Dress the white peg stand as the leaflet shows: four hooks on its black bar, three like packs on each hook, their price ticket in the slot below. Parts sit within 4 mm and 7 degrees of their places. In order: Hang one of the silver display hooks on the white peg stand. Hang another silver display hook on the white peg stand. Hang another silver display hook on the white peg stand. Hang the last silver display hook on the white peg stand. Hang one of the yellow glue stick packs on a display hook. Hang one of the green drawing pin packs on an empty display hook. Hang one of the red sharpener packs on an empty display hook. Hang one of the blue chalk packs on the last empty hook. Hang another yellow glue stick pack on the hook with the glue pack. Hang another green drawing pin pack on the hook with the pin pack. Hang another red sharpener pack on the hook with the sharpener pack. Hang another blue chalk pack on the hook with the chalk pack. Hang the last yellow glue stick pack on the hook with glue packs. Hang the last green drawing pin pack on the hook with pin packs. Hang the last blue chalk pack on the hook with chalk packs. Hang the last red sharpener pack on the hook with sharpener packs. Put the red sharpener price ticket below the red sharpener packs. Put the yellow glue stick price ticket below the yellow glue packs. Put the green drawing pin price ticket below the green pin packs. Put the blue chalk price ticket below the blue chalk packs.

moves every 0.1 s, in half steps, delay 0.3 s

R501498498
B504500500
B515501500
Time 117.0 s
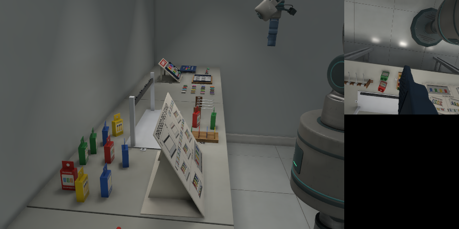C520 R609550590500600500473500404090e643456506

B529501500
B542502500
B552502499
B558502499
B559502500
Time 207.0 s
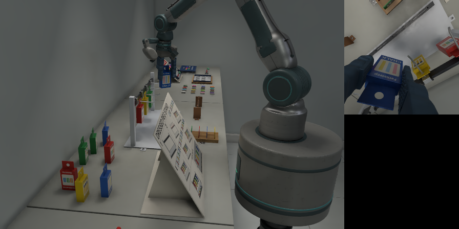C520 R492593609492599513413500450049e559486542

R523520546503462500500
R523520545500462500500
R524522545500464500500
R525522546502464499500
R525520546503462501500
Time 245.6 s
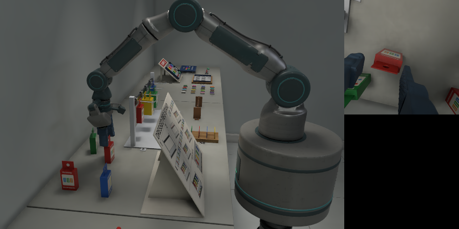C520 R440639523501600500487500401063e515515514

R503512506
hold
hold
hold
R502498500500500500480
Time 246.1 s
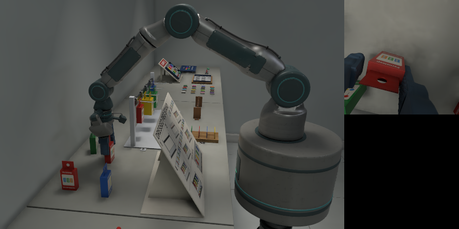C520 R440647524500600500488500401063e512520514

hold
hold
hold
hold
hold
hold
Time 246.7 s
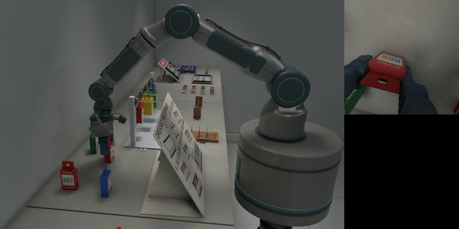C520 R440647524500600500488500401049e512520514

R502496502500500500490
hold
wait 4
R502482500
R504464502
R509446505500504500500
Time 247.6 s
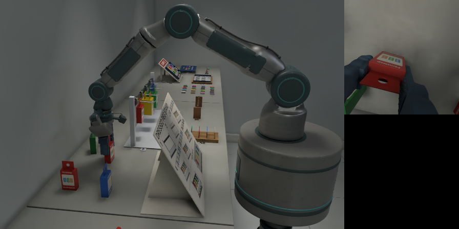C520 R440647524500600500488500401049e512520514

R514438512500508500500
R521438521500518500500
R528442526500530498500
R527452525500536498500
R524460521500538500500
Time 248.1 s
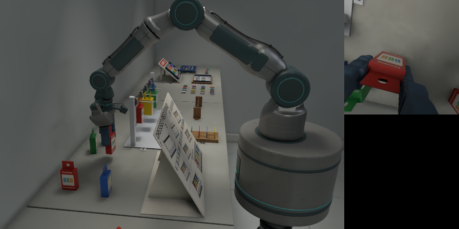C520 R442636526500600500483500401049e516514515

R521464518500538500500
R521464519500538500500
R522464520500538500500
R523464519500538500500
R523464518500538500500
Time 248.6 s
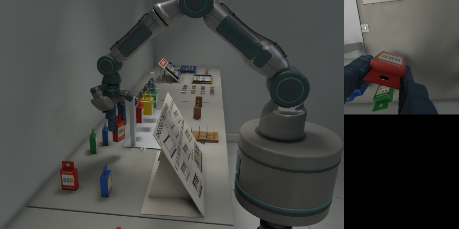C520 R448625531500600500451500413049e524504517

R521462519500538500500
R521464519499538499500
R521464519500538500500
R521464519501538498500
R521464519500538500500
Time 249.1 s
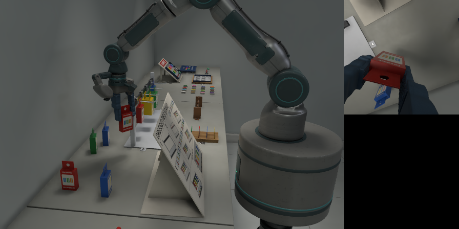C520 R453615537500600500423500436049e530498519

R521466519500538500500
R523464517500538500500
R521464517501538498500
R521464519500538500500
R522466519500538500500
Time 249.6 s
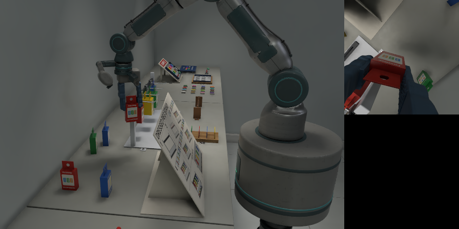C520 R459606542500600500405500468049e537492520

R523466520500538500500
R524468520500538500500
R526470522500538500500
R528474524500538498500
R528474524500538498500
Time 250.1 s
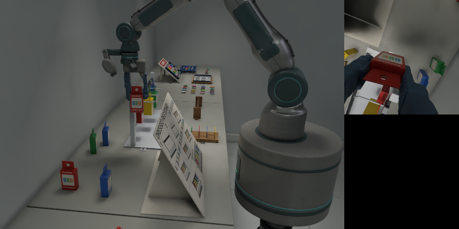C520 R464598547500600500400500503049e543488521

R528478527502538500500
R531480526502536499500
R531482527500538500500
R530484528500538500500
R531486528500538500500
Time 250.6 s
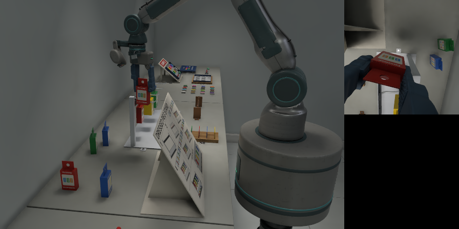C520 R471591554500600500408500539049e550484523

R532490527502538499500
R533494528502538499500
R532496528500538500500
R533498530500538500500
R533498529500538500500
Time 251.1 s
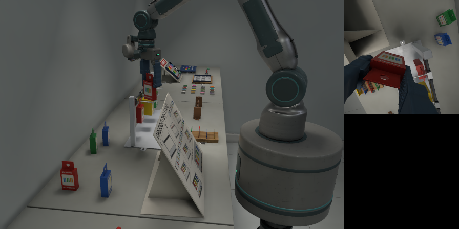C520 R478589561500600500425500566049e556481525

R532502528501538498500
R532504527501538498500
R531508528500538500500
R530510526502538501500
R529516525502538501500
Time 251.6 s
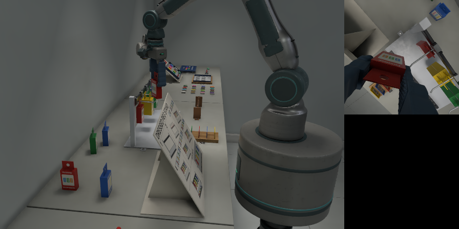C520 R487589570501600500457500590049e560480527

R525522523500536500500
R522530525500538500500
R521540523500536500500
R517558519502530500500
R510572514502522500500
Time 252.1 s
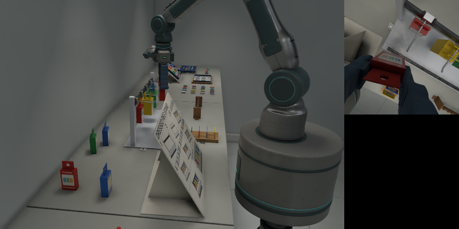C520 R495594577500600500491500600049e562480530

R503576508
R496570504
R496554500
R498536496
R500516496
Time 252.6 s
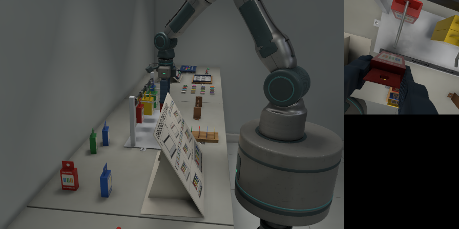C520 R497612582501600500512500599049e556485537

hold
R502496498500502500500
hold
hold
R502498498
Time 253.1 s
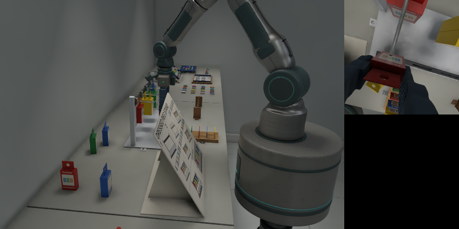C520 R496619582500600500511500599049e551489540

hold
R502498496
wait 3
R488498497500500502500
R476498499500500504500
R472500501
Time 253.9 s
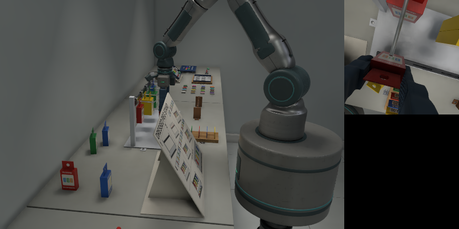C520 R496619582501600500512500599049e551489540

R476502501
R482504500500500502500
R484502500
R486504500
R486504500
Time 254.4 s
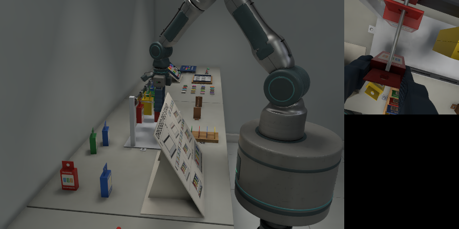C520 R491620582499600500512500599049e548491541

R478504501
R472502501
R468502502
R468498502
R474498501
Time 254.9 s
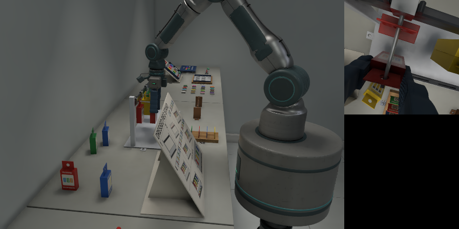C520 R486622583498600500512500599049e545493542

R482500500
R492498499
hold
R502498498
hold
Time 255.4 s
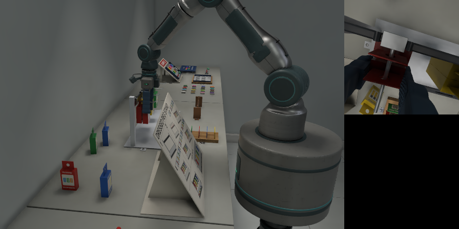C520 R478622584499600500512500599049e541497543

R502498498500500500514
hold
hold
hold
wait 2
R502486502
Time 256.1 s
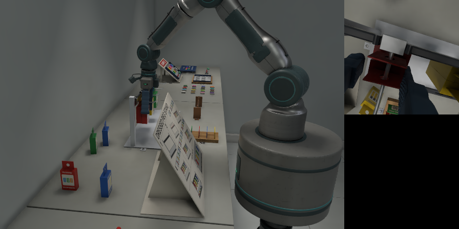C520 R478623584498600500512500599063e541498543

R502472504
R502454502
R502440498
R502424498
R498414496
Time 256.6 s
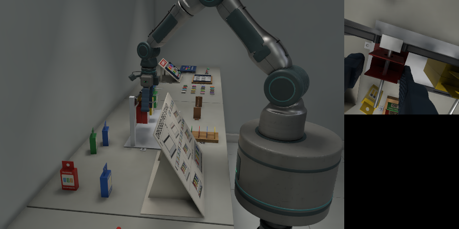C520 R478619585498600500512500599063e542497542

R485414494500500502500
R471424489500498504500
R448442486501494508500
R429462482501492510500
R413484479501490512500
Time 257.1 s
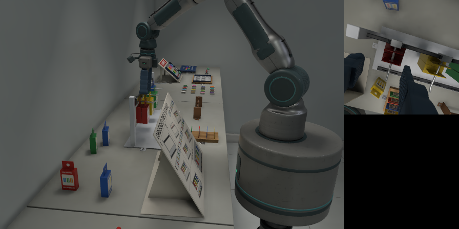C520 R475599584497600500512500599063e548490538

R406500476501490514500
R406524474501490516500
R409546476501490518500
R417564480498488518500
R426574482498488518500
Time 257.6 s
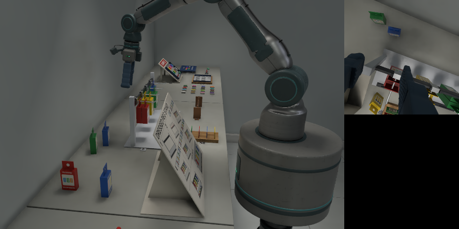C520 R456593580488599501505500600063e542493536

R440582485500490518500
R454586486501492516500
R474582491
R486570495
R496552498
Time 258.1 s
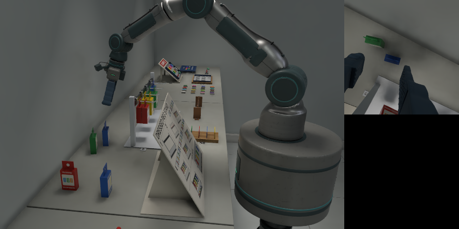C520 R433613575473596498494500600063e529506538

R500536498500500502500
R502518498
hold
hold
hold
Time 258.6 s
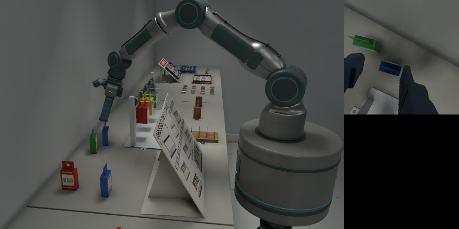C520 R430627574471596498493500600063e523515540

R506506502
R510516505500502500500
R512522505
R512522505500502500500
R510530505
R506540502500502500500
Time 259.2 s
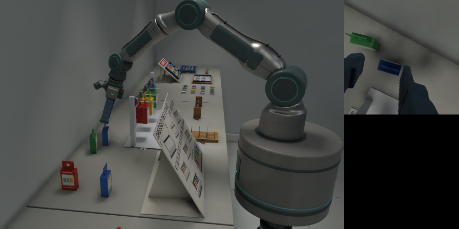C520 R431630575471596498493500600063e522516541

R504546500
R502544498
R502536494
R502524492
R502510492
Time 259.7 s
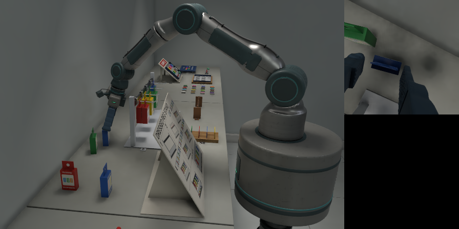C520 R433640576471596498495500600063e520521543

R502502496
hold
hold
R502496498500500502480
hold
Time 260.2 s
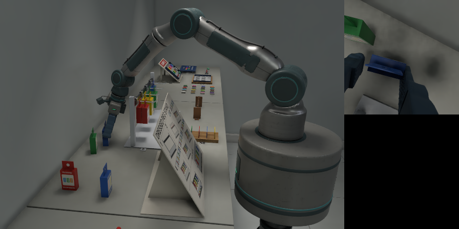C520 R433647575471596498495500600063e518524543

hold
hold
hold
hold
hold
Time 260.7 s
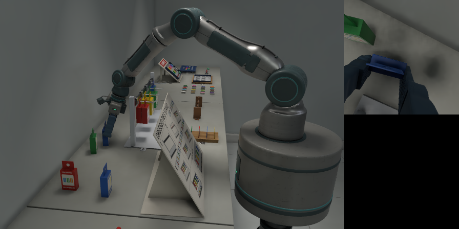C520 R433646575470595498495500600049e519524543

R500498500500500500490
hold
R502498498
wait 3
R502482498
R502466498
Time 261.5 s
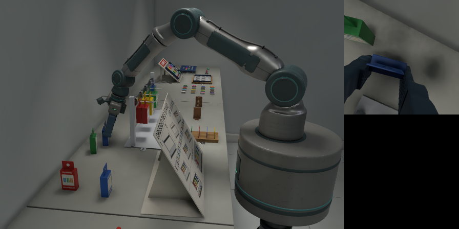C520 R433646575470595498495500600049e519524543

R504448500
R506436502
R509418511
R517406517
R527402526
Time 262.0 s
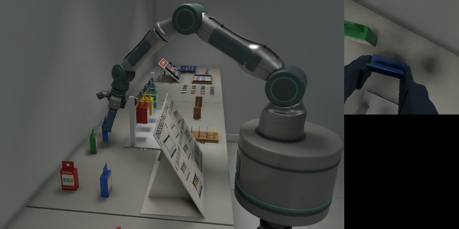C520 R433639575470595498495500600049e520520542

R534404534500502498500
R541410546500504498500
R547418554
R554426560500504500500
R558430562500506500500
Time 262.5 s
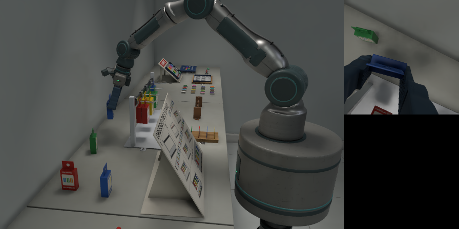C520 R438617581470595499495500600049e530507542

R560434564
R559436565500504498500
R559440567500506498500
R562444568
R567452571500504500500
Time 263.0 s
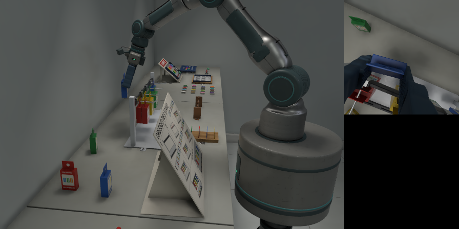C520 R454596599470595499499500600049e543497546

R567460573500506500500
R570470576502506498500
R569480577502504498500
R570490579500504500500
R572500578500504500500
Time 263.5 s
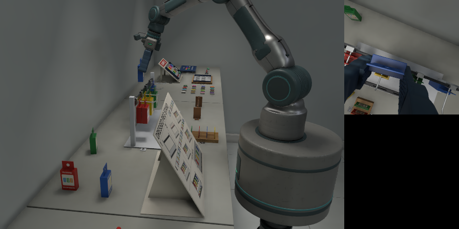C520 R471583619470595500504501600049e553494552

R573510578502506498500
R571518577502506498500
R568528575502504500500
R565538573500504500500
R556554567500504500500
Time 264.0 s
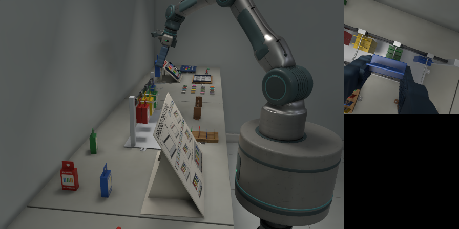C520 R490584641471596502508501600049e560497562

R546568558502504500500
R531582545502504500500
R520586532
R510580517
R503568508
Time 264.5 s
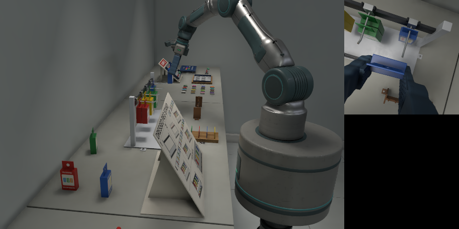C520 R505599660471596502512501599049e564507575

R498550500
R498534498
R500514498
R500502498
hold
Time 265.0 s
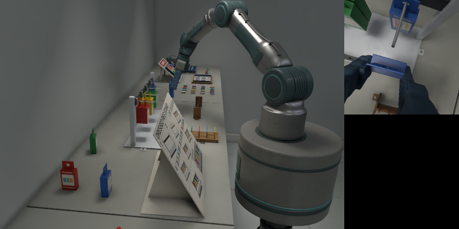C520 R507617664471596503512501599049e563517582

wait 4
R501494496
hold
hold
hold
R490500499
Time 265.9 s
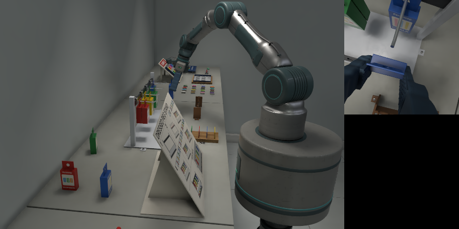C520 R506619664471596503512501599049e562518583

R476502499500500502500
R472504499
R478504499502500504500
R482504498
R486504498
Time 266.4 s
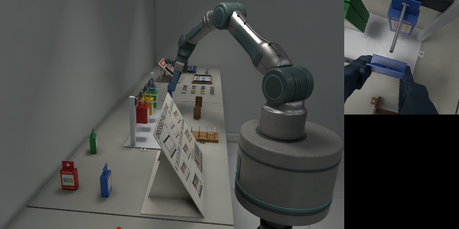C520 R503620664471596503512501599049e561520583

R486504500
R484502500
R478502501
R472502501
R468500502
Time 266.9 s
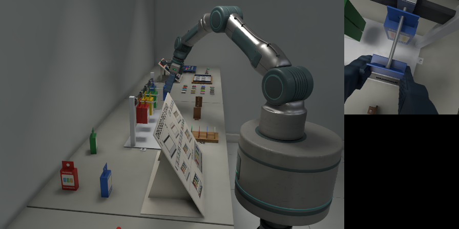C520 R498622664470595504512500599049e558523584

R468498500
R476498499
R484498500
R494498499
hold
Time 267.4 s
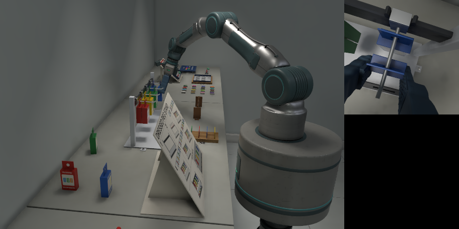C520 R490623665470595504512500599049e554529585

R502496496
hold
R500496496500500500514
hold
R502498498
hold
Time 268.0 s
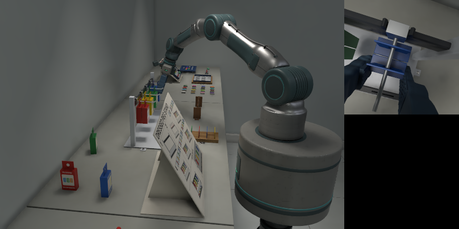C520 R488623666470595504512500599049e553530585

hold
hold
hold
hold
hold
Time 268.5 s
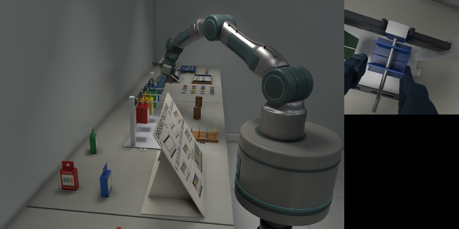C520 R488623666470595504512500599063e553531585

hold
R502484500
R502470502
R504452500
R505440493
R506424483
R511416471
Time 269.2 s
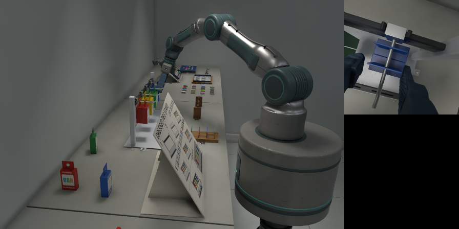C520 R488621666470595504512500599063e553530585

R520418447500502498500
R528428428500506498500
R531450411499510496500
R535472404497512494500
R536490399497512494500
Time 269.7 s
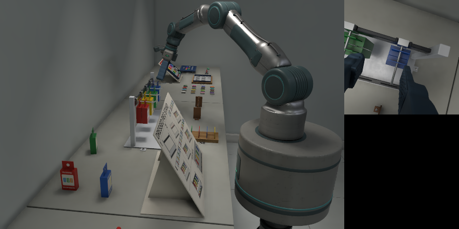C520 R489604662470595504513500599063e556515578

R538500399497514494500
R538508398497514495500
R539514398497514495500
R539520400498514492500
R537524401498514492500
